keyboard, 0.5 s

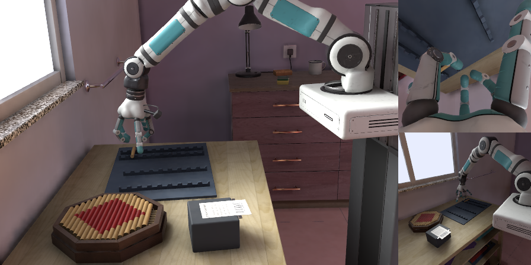R -244 493 1448, -15 99 -1, -99 -15 -3, 23, tips 0 -19 133, 110 -35 132, 11 16 133, -12 16 133, -112 -36 129. Base. Camera 588, -1 31 95, 100 4 0

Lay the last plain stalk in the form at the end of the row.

> a17 f38 w81 q1 j1
